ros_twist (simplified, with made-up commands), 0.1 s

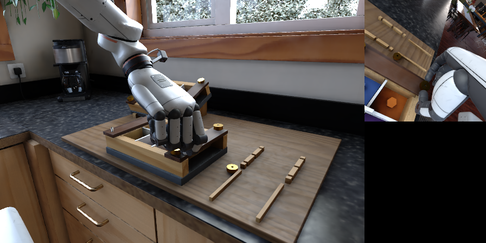R 476 -13 87, -1 0 -100, 9 -100 -1, 15, tips 24 41 154, 25 92 156, 9 62 105, -14 57 94, -30 56 85. Base. Camera 147 -382 334, 65 68 -33, 71 -70 -3

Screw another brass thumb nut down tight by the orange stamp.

twist: {linear: {x: 0.007, y: -0.005, z: 0.004}, angular: {x: -0.01, y: -0.01, z: 1.64}}
gripper: {position: 0.013}
thumb: {thumb_x: 0.007, thumb_y: 0.015, thumb_z: -0.001}
index: {index_x: 0.000, index_y: -0.019, index_z: 0.001}
middle: {middle_x: 0.000, middle_y: 0.000, middle_z: 0.000}
ring: {ring_x: 0.000, ring_y: 0.000, ring_z: 0.000}
little: {little_x: 0.000, little_y: 0.000, little_z: 0.000}
cmd_vel: {linear: {x: 0.000, y: 0.000}, angular: {z: 0.00}}
